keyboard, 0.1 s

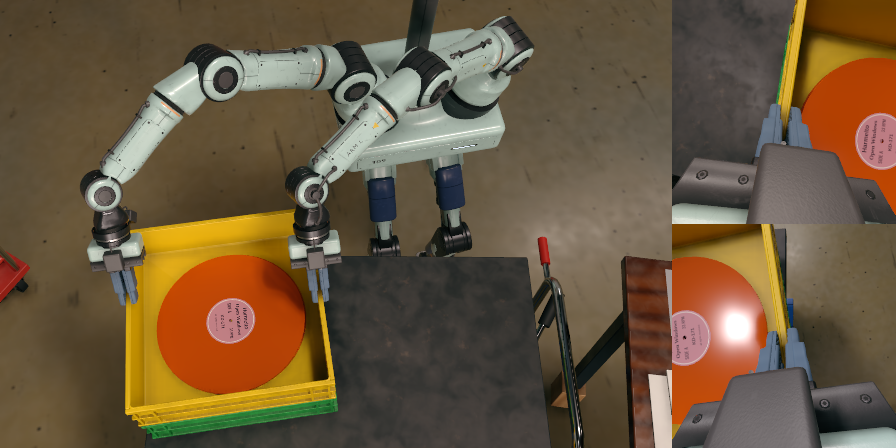R -434 1266 566, 8 81 -58, -99 0 -14, 10. L -61 1268 569, 8 82 -57, -99 0 -14, 10. Camera 1466, -2 87 50, 100 2 0

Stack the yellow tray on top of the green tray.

R> x10 L> x10
